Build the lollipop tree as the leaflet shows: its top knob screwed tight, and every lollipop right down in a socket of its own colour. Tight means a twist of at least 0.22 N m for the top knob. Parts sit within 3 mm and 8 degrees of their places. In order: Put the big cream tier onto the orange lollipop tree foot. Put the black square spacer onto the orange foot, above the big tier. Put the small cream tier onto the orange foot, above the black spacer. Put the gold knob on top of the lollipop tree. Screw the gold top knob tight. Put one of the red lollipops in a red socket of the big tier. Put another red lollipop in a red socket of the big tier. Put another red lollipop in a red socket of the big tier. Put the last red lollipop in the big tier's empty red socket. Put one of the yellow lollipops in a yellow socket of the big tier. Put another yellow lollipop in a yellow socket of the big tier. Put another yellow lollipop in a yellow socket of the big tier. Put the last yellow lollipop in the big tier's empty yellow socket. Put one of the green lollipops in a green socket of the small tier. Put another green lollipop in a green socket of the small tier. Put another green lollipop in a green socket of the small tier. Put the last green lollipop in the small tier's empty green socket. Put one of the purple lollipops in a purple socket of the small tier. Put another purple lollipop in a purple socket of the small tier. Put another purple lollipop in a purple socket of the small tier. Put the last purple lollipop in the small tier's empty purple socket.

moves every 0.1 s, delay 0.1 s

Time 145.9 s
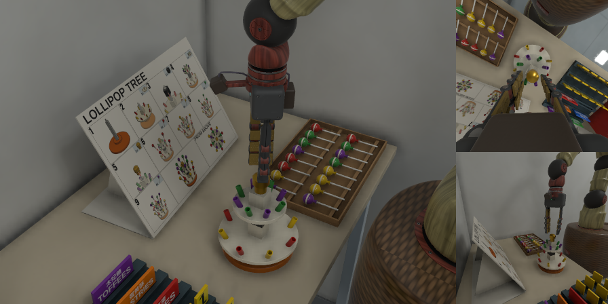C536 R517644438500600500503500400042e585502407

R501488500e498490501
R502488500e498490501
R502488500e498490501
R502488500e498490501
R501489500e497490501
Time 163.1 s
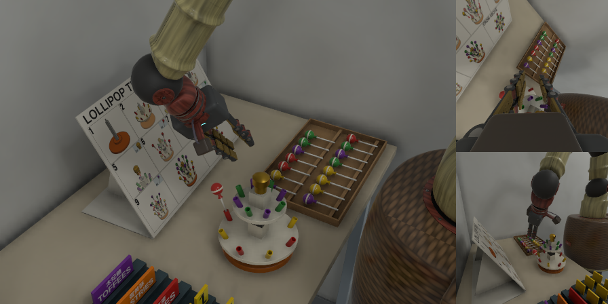C536 R508649462547577543584446505032e536511417

R542499535483494495500
R542503536483494496500
R542506536483494496500
R542508535483494497500
R542510535482493497500
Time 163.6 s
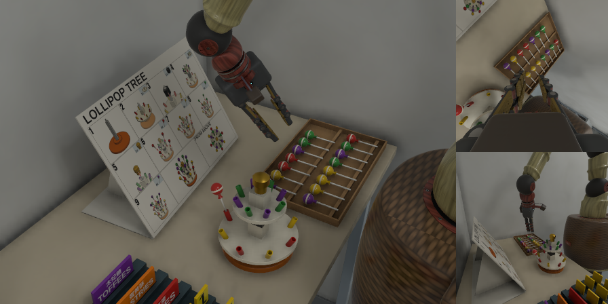C536 R529650481550584521577445532032e547507434

R541512535482493498500
R541514535483493499500
R541516535483493499500
R541517534483492499500
R540519534483492500500
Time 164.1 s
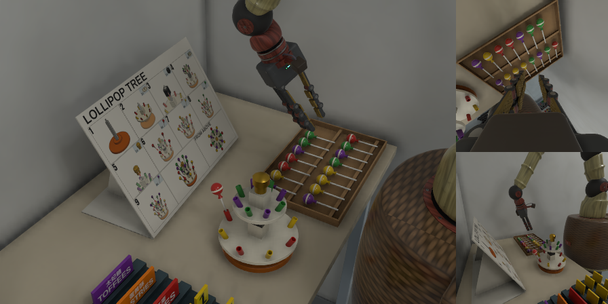C536 R550658500552586498570459558032e555513455

R538520534484492501500
R538521534484492501500
R537522534484491501500
R534525533484490502500
R532527531485490502500
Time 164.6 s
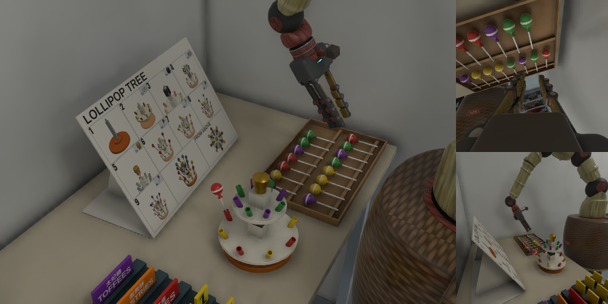C536 R571669519552583478561482577032e563527478

R525526524488492502500
R513524514493494501500
R504517505497496500500
R500507500
hold
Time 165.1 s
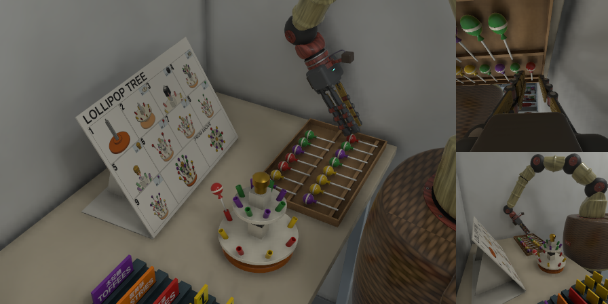C536 R581683530552579467552501585032e568545491

hold
hold
hold
hold
hold
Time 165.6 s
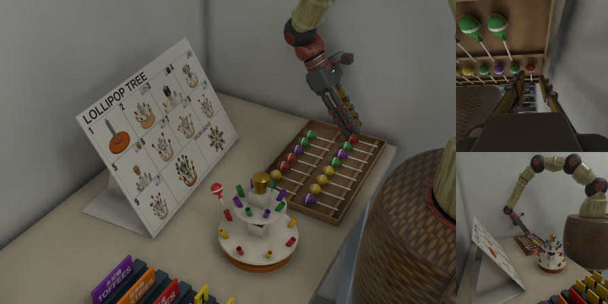C536 R581683530553579468551500586032e568545491

R498498497
hold
hold
hold
R500504498500500500496
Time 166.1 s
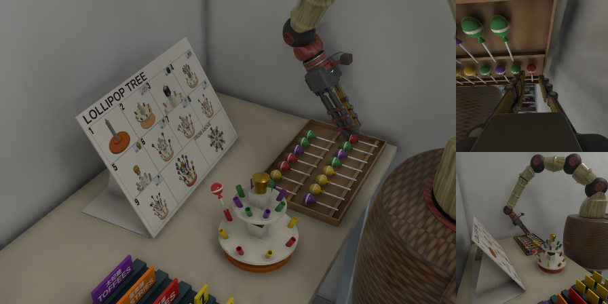C536 R581683530553579468551500586032e567545491

R499510497
R499514497
R500512499
R501507498
hold
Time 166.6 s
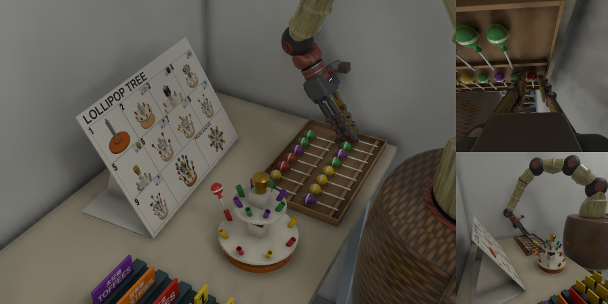C536 R580690529553579468551500586028e566549493

hold
hold
hold
hold
hold
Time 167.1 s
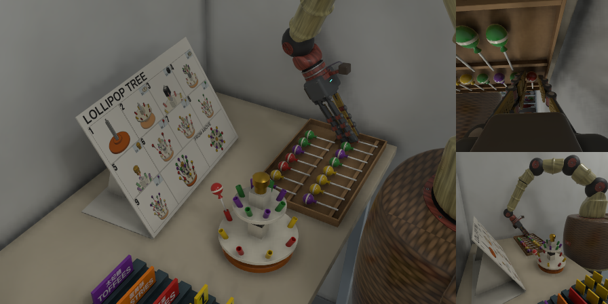C536 R581690529553579468551500586028e566550493

hold
hold
R500498499500500500495
hold
hold
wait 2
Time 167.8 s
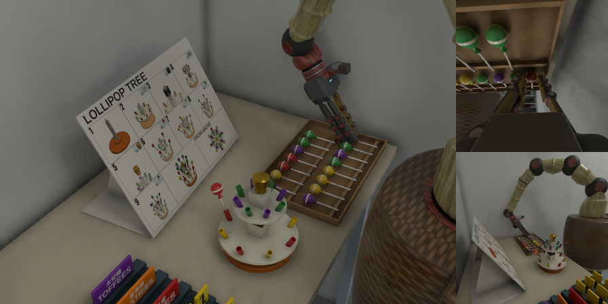C536 R580690529553579468551500586028e566550493

R500498498500500500494
hold
hold
hold
hold
R500490499
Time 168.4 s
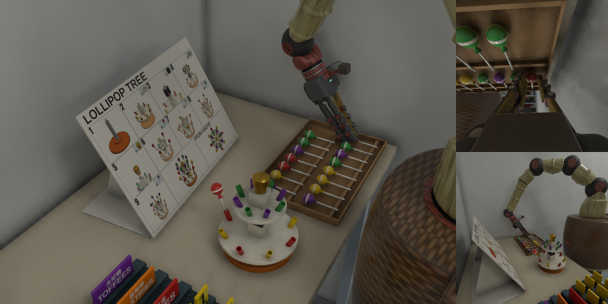C536 R580690529553579468551501586025e566550493

R500480499501500500500
R499469496504500501500
R498464490507500501500
R493459481512499501500
R489457472515499502500
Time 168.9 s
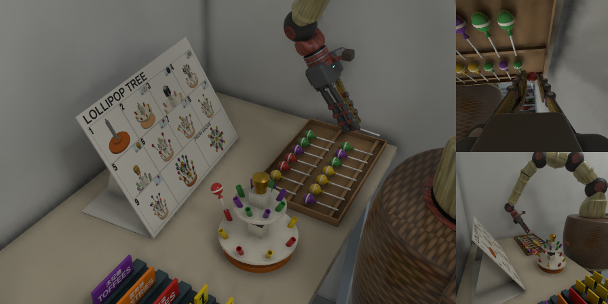C536 R580677527552582475551494586025e567538487

R486457466517499503500
R485459464517499503500
R484462462516498503500
R483464461515498504500
R482466460515498505500e506464445
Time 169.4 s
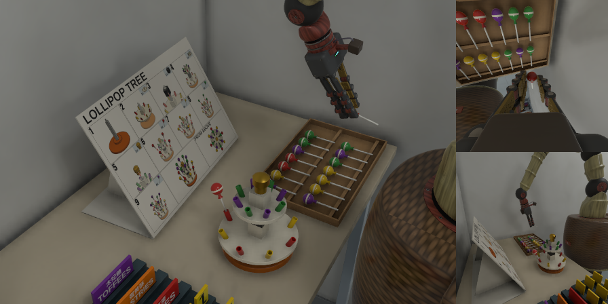C536 R572656509547588504549470582025e568509459

R481467459515498505500e508468444
R480469458514497506500e512474443
R480472457514497506500e516479445
R479474456513497507500
R478477456513497507500
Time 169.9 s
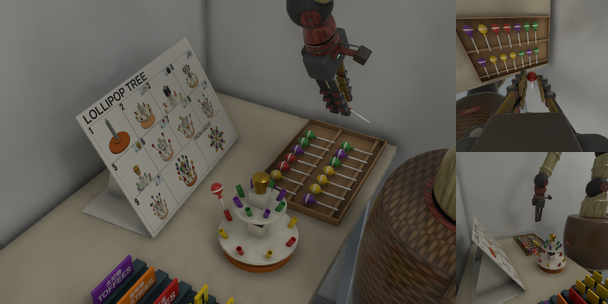C536 R561640487537587532548452573025e576493427

R477479456512497508500
R476481455512497508500
R475484455511497509500
R474487455511497509500
R473490454510496509500
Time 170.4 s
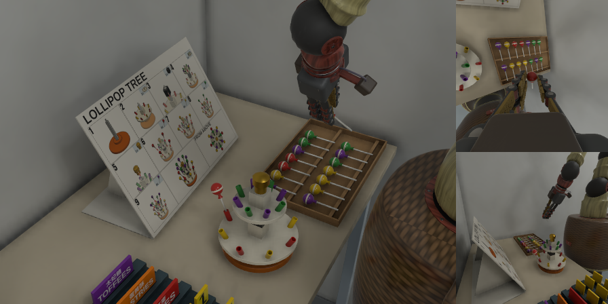C536 R548630462521581555552443564025e589489405

R471492454510497510500
R470496455510497511500
R470500455509497511500
R469505455509497511500
R468509456509498512500
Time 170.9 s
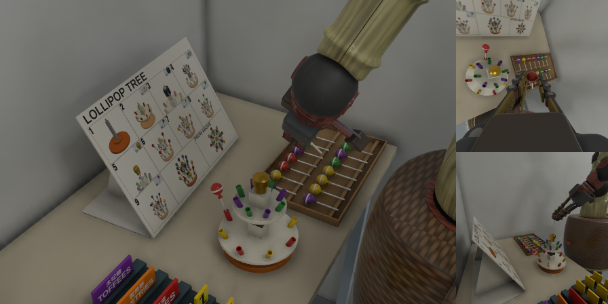C536 R532628438502570571559442555025e590492398

R468515458508498513500
R468519461508498513500
R468525464508499513500
R469530467507499514500
R470536473507499514500
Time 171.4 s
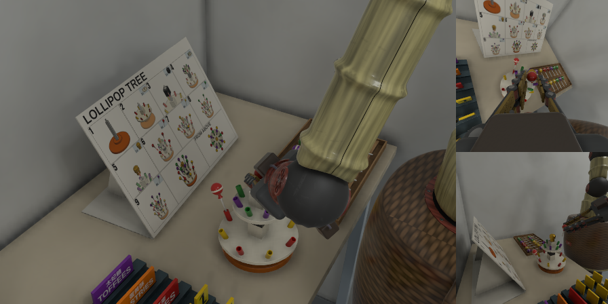C536 R515639417486556582571448547025e570505384

R473540479507499515500
R478543486506500514500
R485542493505500513500
R494534501502499509500
R502523506501499504500
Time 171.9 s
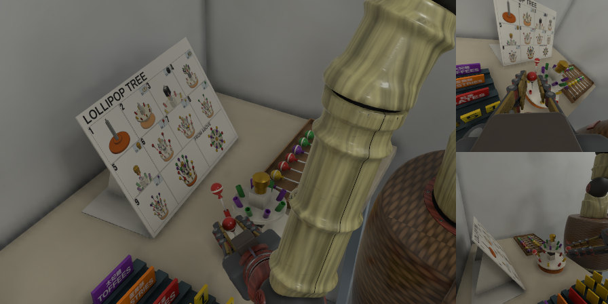C536 R503660408475541588583462541025e551530367

R504511505
hold
hold
hold
hold
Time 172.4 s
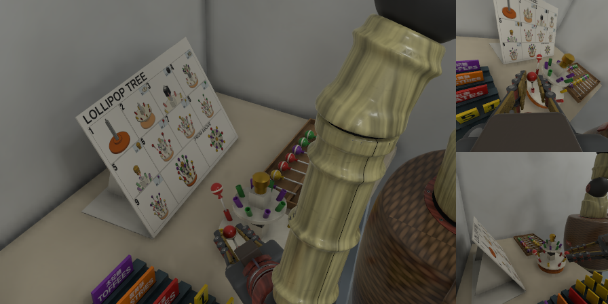C536 R504665410473540588583463542025e549537366

hold
R503498502
hold
R502499501
hold
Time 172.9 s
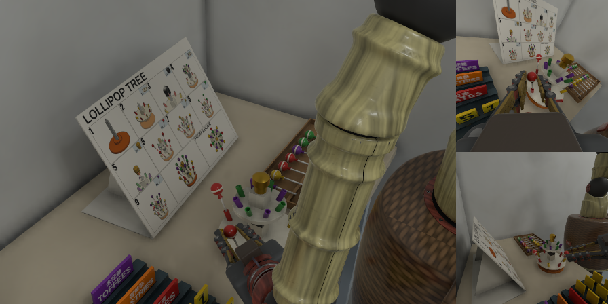C536 R504665410473540588583463542025e549536366

hold
hold
hold
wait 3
R502501501
R503505502
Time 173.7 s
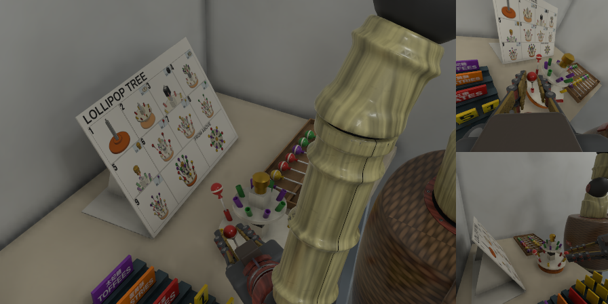C536 R504665410474540588583463542025e548537366

R504508503
R504508504
R504509504
R504509504
R503505503
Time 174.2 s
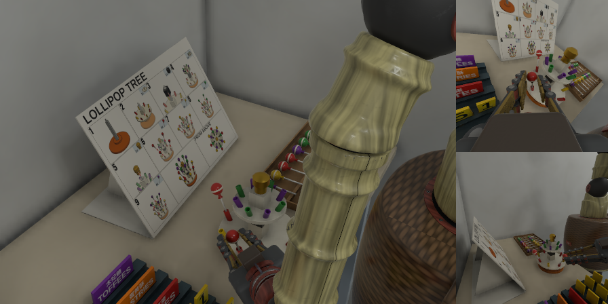C536 R505670412474540588583463542025e547540365

hold
hold
R502499500499500500515
R501499500499500500507
hold
hold
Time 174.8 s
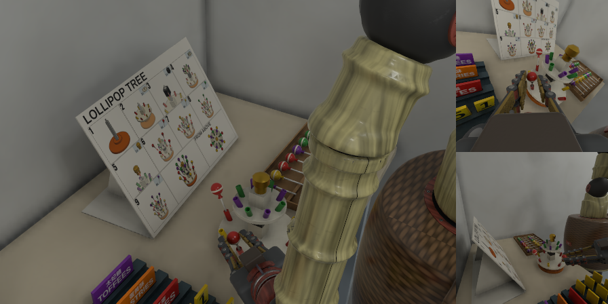C536 R506671413473540588583463542025e546541365

hold
hold
R502494497
R502488491
R503479487499500498500
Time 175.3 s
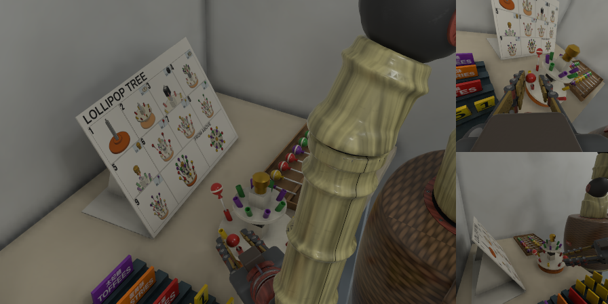C536 R505671412474541587583463542032e547541365

R505470489496501492500
R508463495493502488500
R512458505491503485500
R516458514490504484500
R517460522490505484500
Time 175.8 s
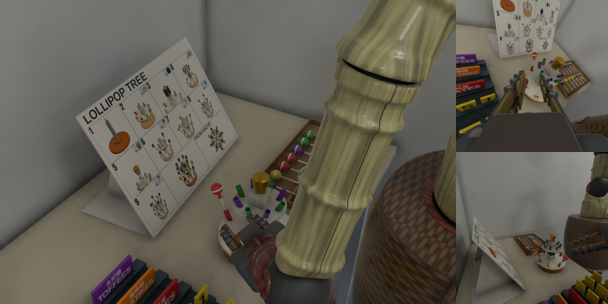C536 R508655409482552584577455545032e556522371

R519465528489505484500
R520469534488505485500
R521476539488505486500
R521482543488505486500
R520489546487505487500
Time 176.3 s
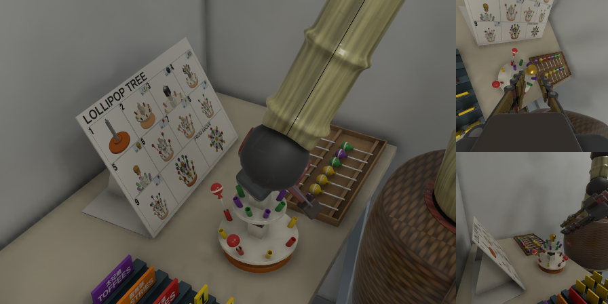C536 R518639424505571570567445551032e569501390

R519495548486505488500
R519502549486505488500
R518507549485505489500
R515511549484504490500
R514515548484504492500
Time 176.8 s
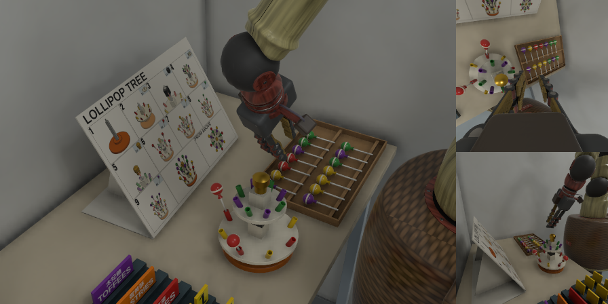C536 R527638449528584547559446560032e570496405

R513519547484503492500
R512522545484502493500
R510525543483502494500
R509528541482502494500
R507530539482501495500
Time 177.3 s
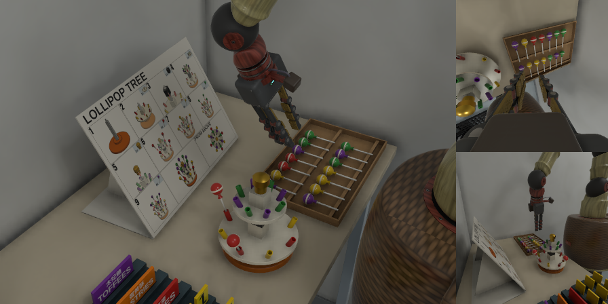C536 R532649473542589517556460572032e557503427

R506531537482500496500
R505533533482500497500
R503534531482499497500
R501536527483498497500
R500537523483498498500
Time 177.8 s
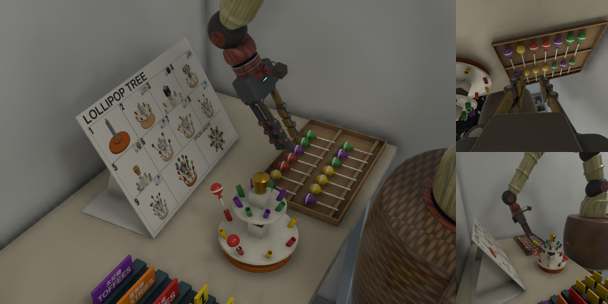C536 R534667491550585485554483582032e545524456

R500533516486498499500
R500527509491498500500
R500517502496499500500
R501507499
hold
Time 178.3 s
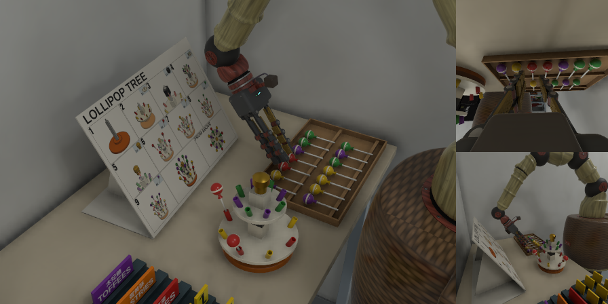C536 R533683499553578467552500585032e540545472

hold
hold
hold
hold
R500498499
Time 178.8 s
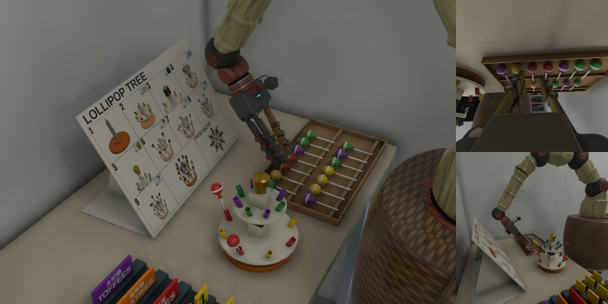C536 R533683499553579468552500586032e540546472

hold
hold
hold
R501505500500499501496
R502511501
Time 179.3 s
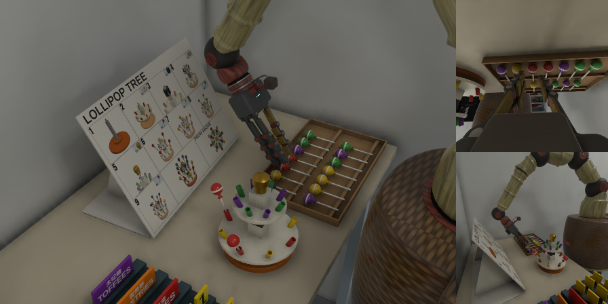C536 R533684499553579468552500586032e540546472

R502514501
R501512500
R501506500
R501501499
hold
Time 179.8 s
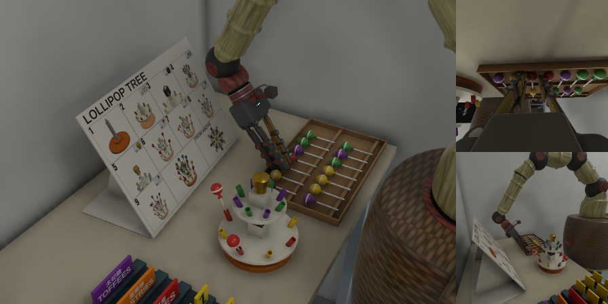C536 R534690500553579468551500586028e539550473

hold
hold
R500499499500500500494
hold
R501498499
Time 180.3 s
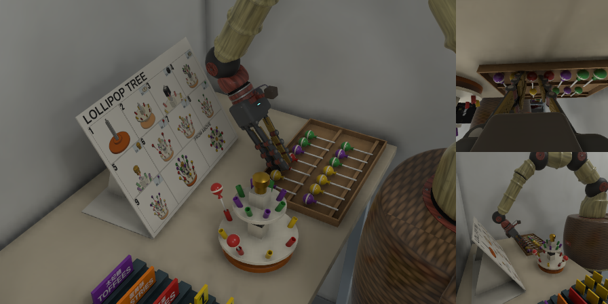C536 R533690500553579468551500586028e539550473

hold
hold
hold
hold
R501499500500500500494
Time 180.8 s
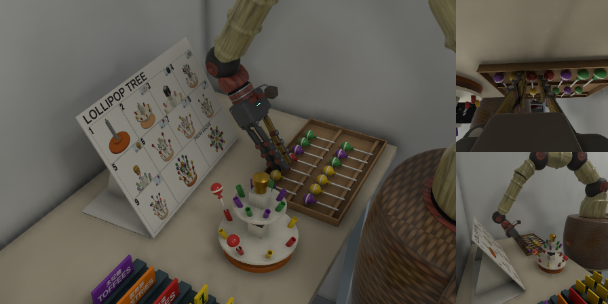C536 R534690499553579468551500586026e539550473

hold
hold
hold
R501490499
R500481499
R500472499502502499500
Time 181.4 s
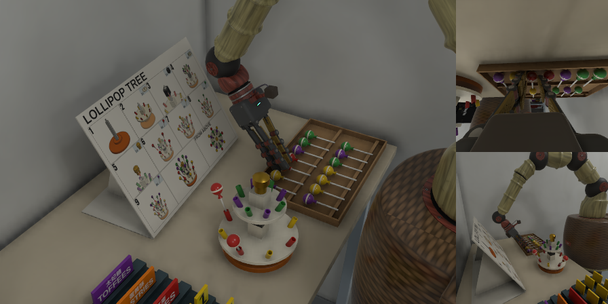C536 R534689500553579468551500586026e539549473

R500469497504505497500
R498469495507509495500
R497472493509513494500
R497475491510514493500
R497477491510514493500
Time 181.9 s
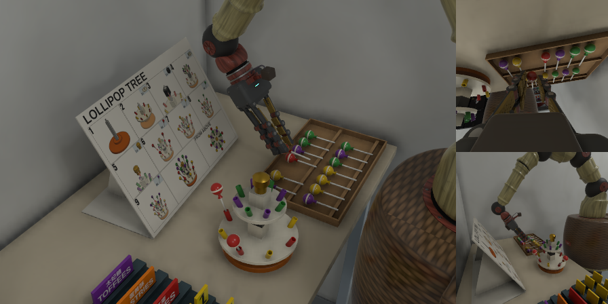C536 R533674498553579470561489579026e541538468

R498479490510514493500
R499481490510515493500
R500483489510514493500
R500485489510514493500
R500486489511514493500
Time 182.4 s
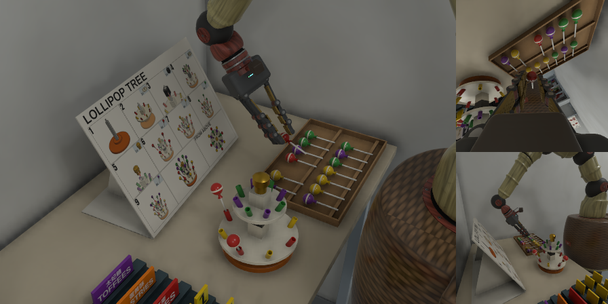C536 R531664493556578471576467556026e542531462

R500487489511514493500
R501488488510514493500
R502490488510514494500
R502491488510514494500
R502492488510514493500
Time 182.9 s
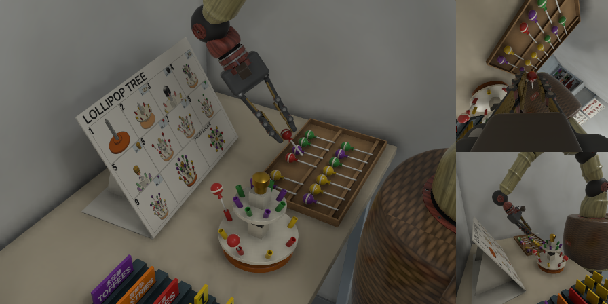C536 R531658487558577472581448527026e542526457

R502493488510515493500
R502495488510514493500
R502495489511514493500
R502496488511514493500
R501496488510514494500
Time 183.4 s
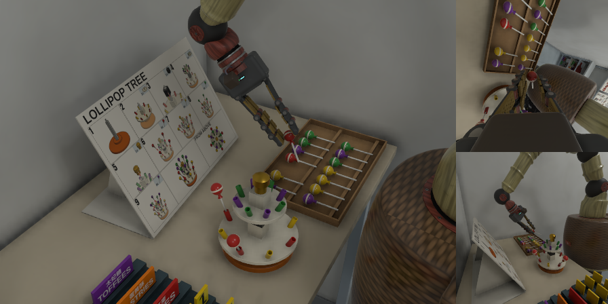C536 R531656481560575472577436494026e541524454

R501497489510514493500
R501497490511514493500
R501498489511514493500
R500499489510514494500
R500500490510514494500
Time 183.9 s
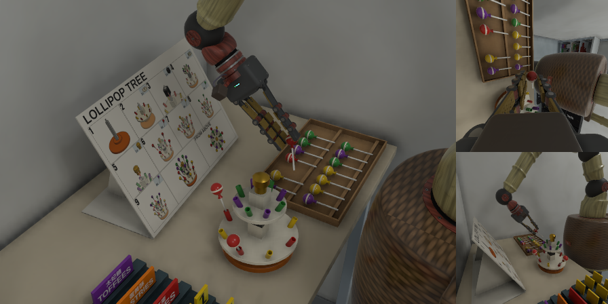C536 R531655475563573471562431462026e540523451

R500500491511514494500
R500500491511514493500
R499500491510514493500
R499501491510514493500
R499501491511514494500
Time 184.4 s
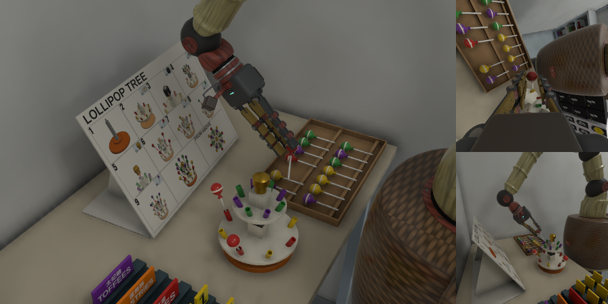C536 R531655470564571469541435436026e539524450

R499502492511514494500
R498502493511514494500
R498503493510514493500
R498504494510514493500
R498505495510514494500
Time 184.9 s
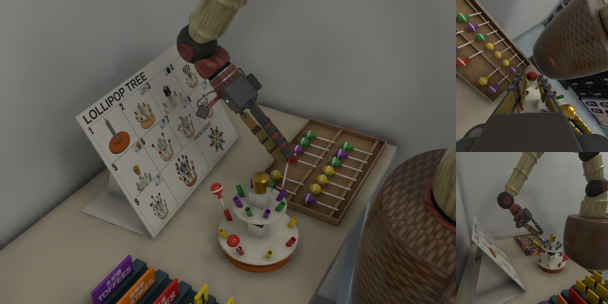C536 R529657466564569467514447416026e537526449

R499505496510514494500
R499505496510512494500
R499509496506508496500
R498511495503503499500
R499508497
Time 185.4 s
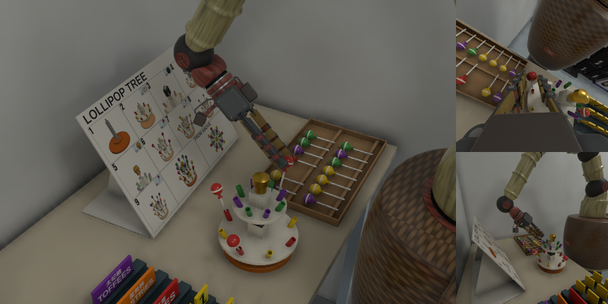C536 R527661463564568464489462408026e534530450

hold
hold
R503498500
hold
hold
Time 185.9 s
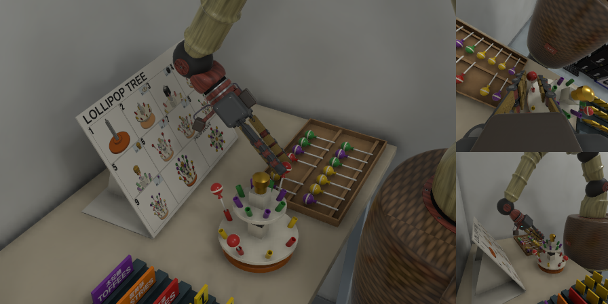C536 R527663462564568465489463408026e533531450

hold
R502498500
hold
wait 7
R501502499
R500505497
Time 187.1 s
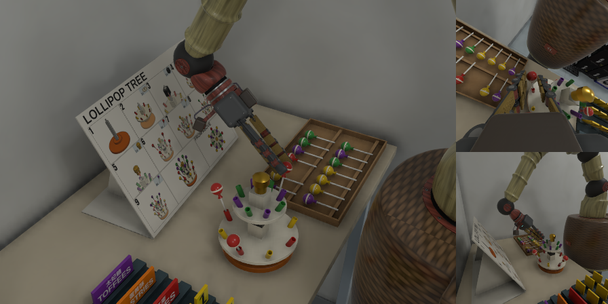C536 R527663462564568465489463408026e534531450

R499508496
R499509496
R499510495
R499510496
R500506497
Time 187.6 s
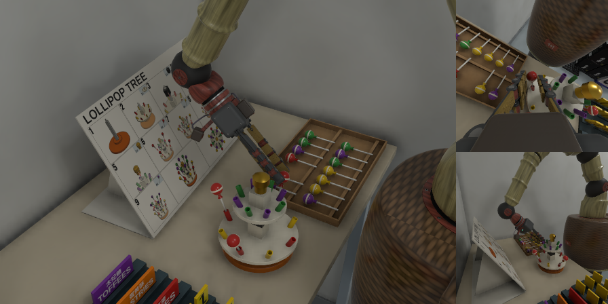C536 R526669460564568465489463408026e531534450

hold
hold
R501499500500500501515
R501499500500500500506
hold
hold
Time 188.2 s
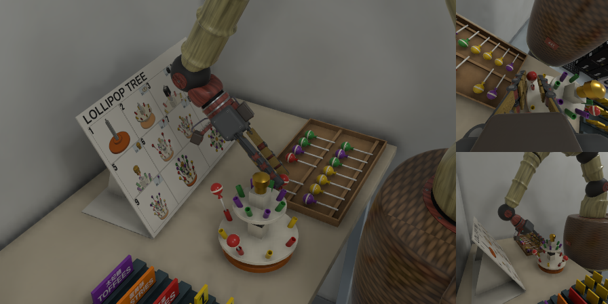C536 R526670460564568465489463408026e530536450

hold
hold
hold
hold
R500494502
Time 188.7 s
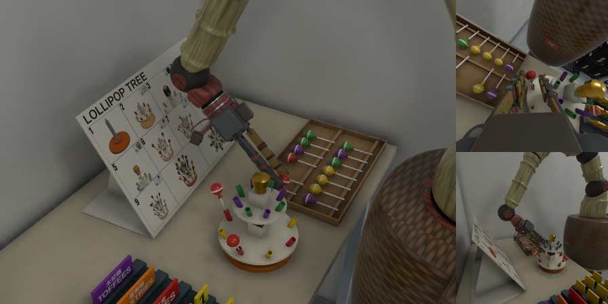C536 R526670460564568465489463408032e530536450

R498487505
R497483507498498502500
R498485506495494504500
R498487506492489506500
R498489506490487507500
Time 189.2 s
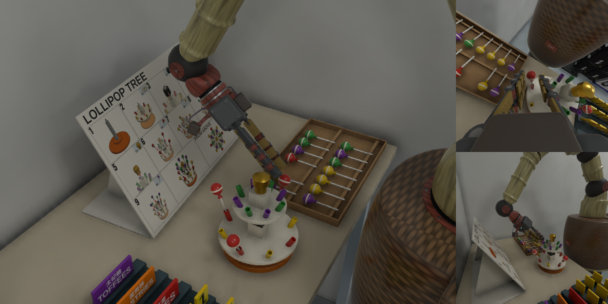C536 R524665462564569465494459409032e532532450

R498491507490486507500
R498492508489485507500
R498492509489485507500
R499493509489486507500
R500494510490486507500
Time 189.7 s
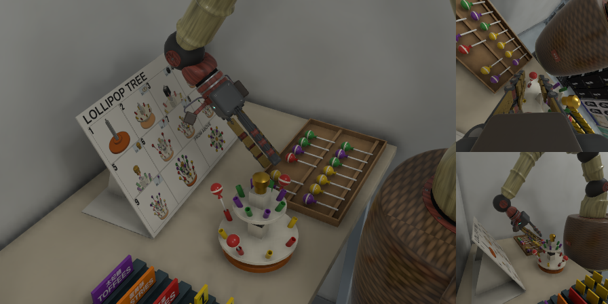C536 R522660466564570468522444421032e533530449

R501495511490485507500
R502496512490485507500
R502496512489486507500
R503496512489486507500
R504497512490485507500
